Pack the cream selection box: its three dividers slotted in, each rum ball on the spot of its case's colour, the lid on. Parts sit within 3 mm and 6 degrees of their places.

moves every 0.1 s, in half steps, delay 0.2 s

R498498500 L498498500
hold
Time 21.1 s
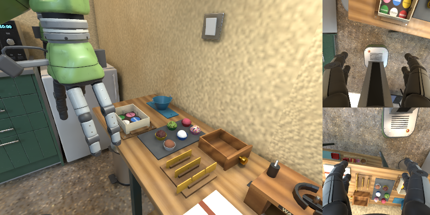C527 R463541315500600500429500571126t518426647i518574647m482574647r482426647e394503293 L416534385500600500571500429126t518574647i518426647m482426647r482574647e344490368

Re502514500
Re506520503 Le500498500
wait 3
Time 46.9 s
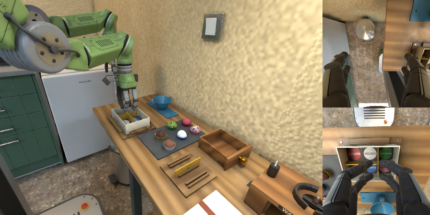C527 R465572405500600500443500582014t518485646i518515647m482515647r482485647e434509333 L436555467500600500556500417126t518574647i518426647m482426647r482574647e383497411

R568488411500502500500
R568496411
R568500411
R568500411
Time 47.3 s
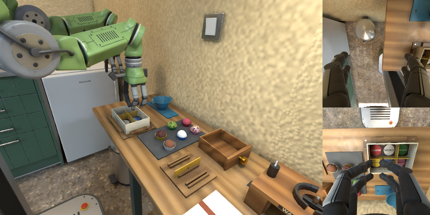C527 R479567388500600501444499583014t518485646i518515647m482515647r482485647e433509325 L437555467500600500556500417126t518574647i518426647m482426647r482574647e383497411

R566500411
R566500411
R566502411498502498500
R568500411
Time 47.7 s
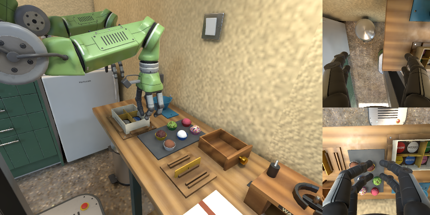C527 R493566370499600501444499583014t518485646i518515647m482515647r482485647e433510322 L437555467500600500556500417126t518574647i518426647m482426647r482574647e383497411

R568500411
R568504413
R566510413
R561520420
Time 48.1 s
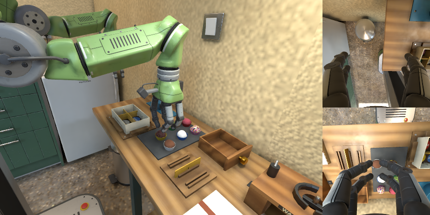C527 R507567352500600501445499583014t518485646i518515647m482515647r482485647e437510321 L437555467500600500556500417126t518574647i518426647m482426647r482574647e383497411

R552532431
R534538453
R518536476
R505522491
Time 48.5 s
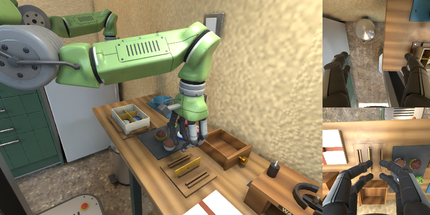C527 R519572337499600501445499583014t518485646i518515647m482515647r482485647e444511321 L437555467500600500556500417126t518574647i518426647m482426647r482574647e383497411

hold
hold
hold
hold
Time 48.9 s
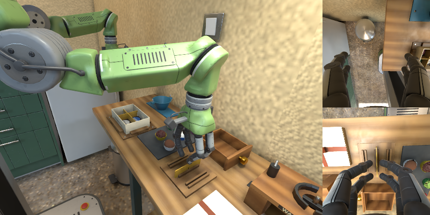C527 R521576335500600500445500583014t518485646i518515647m482515647r482485647e445512321 L437555467500600500556500417126t518574647i518426647m482426647r482574647e383497411

R498516500
R498530500
R498538500
R498538500
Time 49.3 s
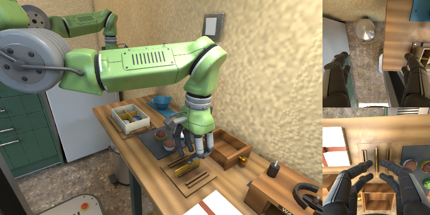C527 R520578335500600500444500583014t518485646i518515647m482515647r482485647e445512321 L437555467500600500556500417126t518574647i518426647m482426647r482574647e383497411

R496532500
R498520500
R498508500
hold
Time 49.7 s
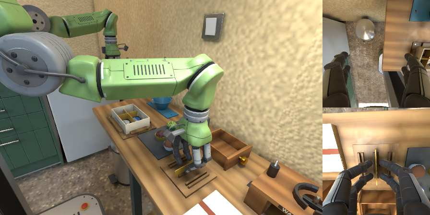C527 R520585335500600500444500583014t518485646i518515647m482515647r482485647e445513321 L437555467500600500556500417126t518574647i518426647m482426647r482574647e383497411

hold
Rt500502501i500497500m500497500r500503500
Rt500504501i500495500m500494500r500505500
Rt500505500i500495500r500505500
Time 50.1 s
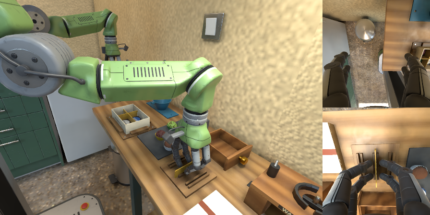C527 R520586335500600500444500583014t518485646i518515647m482515647r482485647e445514321 L437555467500600500556500417126t518574647i518426647m482426647r482574647e383497411

Rt500506500i500494500m500494500r500506500
Rt500506500i500494500m500494500r500506500
Rt500505500i500494500m500495500r500506500
Rt500502499i500497498m500496498r500504498
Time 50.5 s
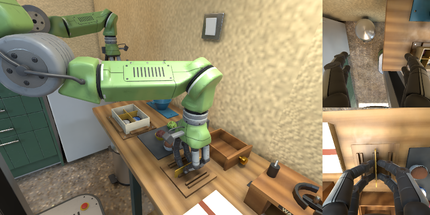C527 R520586335500600500444500583001t518492647i518509647m482508647r482491647e445514321 L437555467500600500556500417126t518574647i518426647m482426647r482574647e383497411

Rt500505496i500491495m500491495r500509495
Rt500509495i500486492m500485492r500514492
R500500500t500510495i500486493r500514493
hold
